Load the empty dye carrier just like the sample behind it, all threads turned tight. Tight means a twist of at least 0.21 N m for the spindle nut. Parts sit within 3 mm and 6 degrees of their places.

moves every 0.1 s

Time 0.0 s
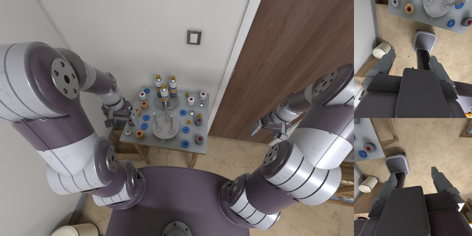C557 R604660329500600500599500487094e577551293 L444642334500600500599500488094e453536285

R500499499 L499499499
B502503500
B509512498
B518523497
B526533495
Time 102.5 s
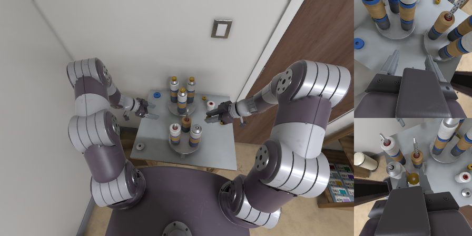C557 R537653349433571521530500595031e566556302 L470677375567570523533499406071e439574332

R469469476 L487511551501481500500
R470479477 L489511551501481501500
R476489481 L491511551501481501500
R483496486 L493511551501481500500
R489499491 L494512551501481500500
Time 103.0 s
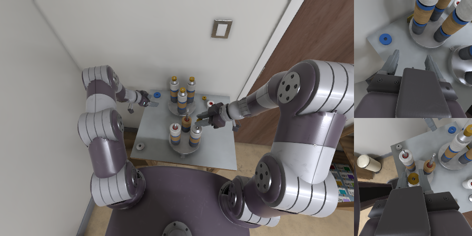C557 R524646339433571521530500596031e557547291 L465684403556571543562499421071e440585339

R494500494 L494512551501482501500
L495513551501483501500
R500499498 L497513551501484500500
L498513546501486500500
L499511538501489500500
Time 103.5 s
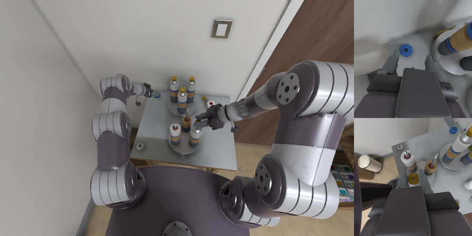C557 R523646338432571521529500596031e556547290 L463692428542571556580499441071e445601346

L500509528501492500500
L501507520501494500500
L501505512
L501503506501498501500
hold
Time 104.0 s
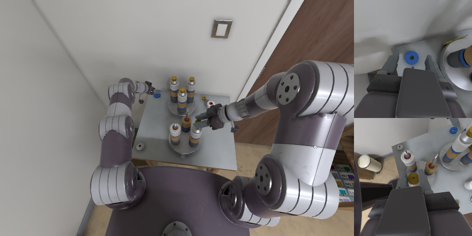C557 R523646338432571521529500596031e556547290 L463696436538571559584500447071e447611348

hold
L501499499
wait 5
R501499498 L501498498
hold
hold
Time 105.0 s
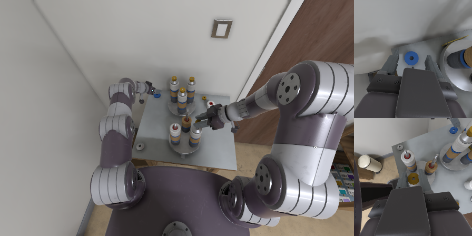C557 R523646338432571521529500596031e556547290 L463696436537571560585500447071e447611348

L501500499500500500497
R500502498 L503507501
R500504497 L504516503
R500504497 L505524504
R501503498 L505525505
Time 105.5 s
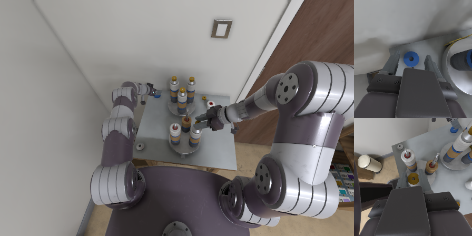C557 R523647338432571521529500596031e557547291 L465702438538571559585500447068e448619348

R501503499 L504522503
R500502499 L503516501
L502510500
L501505500
hold
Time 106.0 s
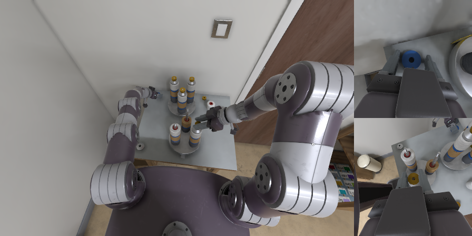C557 R523649337432571521529500596031e557548291 L466710439537571560585500447068e449632346

hold
hold
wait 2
R501500499
R501501500
R500502500
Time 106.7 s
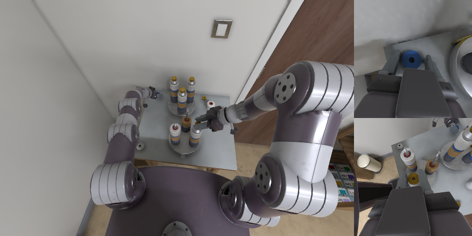C557 R523649338432571520529500596031e557548292 L466711440537571560585500447068e449632346

hold
R500501499
R501501499
R501502499
R501502499
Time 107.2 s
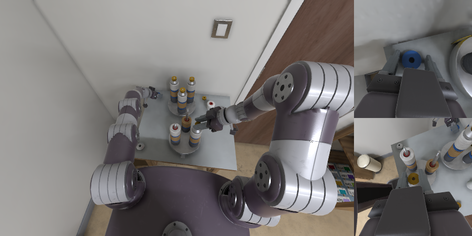C557 R523650338432571520529500596031e557549293 L466711440537571560585500447068e449632346

R500503499
R500504499
R501504498
R501503498
hold
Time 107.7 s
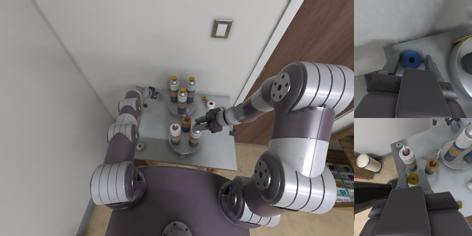C557 R523653338432571521529500596031e557551295 L466711440537571560585500447068e449632346

R500500499
hold
hold
R501500499500500500515 L501498498500500500475
hold
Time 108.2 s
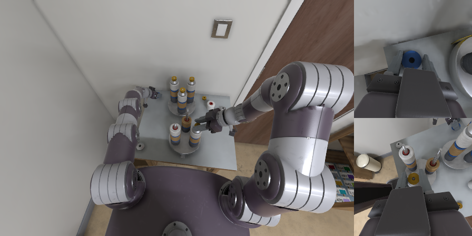C557 R523653338432571520529500596045e557551295 L466710439537571560585500447051e449632346

hold
hold
R500498498 L500498498
R501497498 L498493495
R504494498 L496487490
R509490499 L496478482500503500500
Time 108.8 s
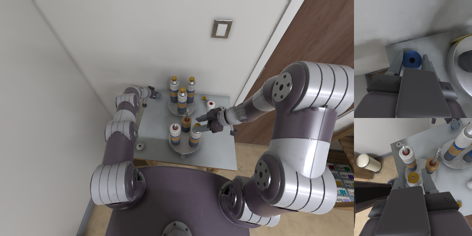C557 R524652338432571520529500596046e558550294 L465708438537571560585500447051e449626347

R514487501 L498471475500506500500
R521491511 L503462469499510500500
R526499521500501500500 L509458465499514500500
R527511532500503500500 L516456463499517500500
R525521539501504500500 L520458463499519500500
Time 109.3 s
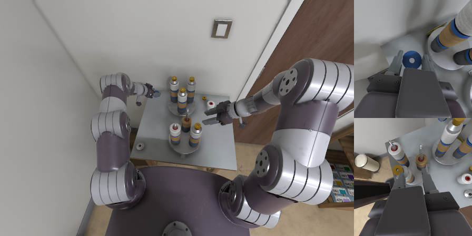C557 R536651349433571522532501595046e563552298 L469687421549571551571501430051e446598345

R523528541501505500500 L523459463499520499500
R520530540500505500500 L526462463499520499500
R518531541500506499500 L528463463499521500500
R517531541501506499500 L529465464499521500500
R517533541501507499500 L530467464499521499500
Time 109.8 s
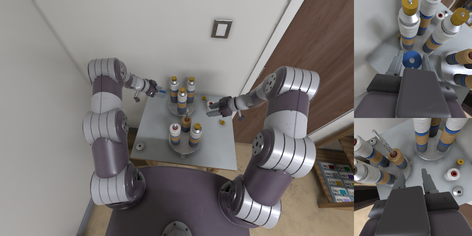C557 R546668370435571527539501592046e571569315 L482667402564571530542501409051e449577338

R517533542501507499500 L531469464499521499500
R516532542501507499500 L532470464499520500500
R516531542501507500500 L533471463499520500500
R517530542501506500500 L535472461499521500500
R517529542501506499500 L537474459499521500500
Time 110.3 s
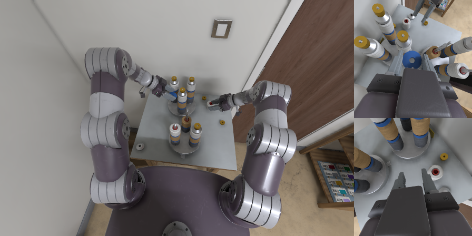C557 R555684393438571533548501588046e576592327 L499653383570571506508500400051e456565330

R515524538501505499500 L537477458499519500500
R513517531501504499500 L536481458500517499500
R511511523 L531486461500514499500
R507506516501503500500 L525492467499511500500
R503503510 L518496475499508500500
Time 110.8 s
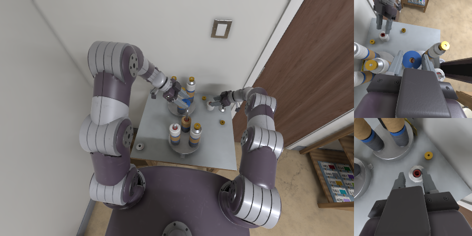C557 R561692406440571537553501585046e577611331 L515645364569571488483500402051e465557322

R501501506 L512499482499505500500
L506500489500503500500
L503499494
hold
L499499498
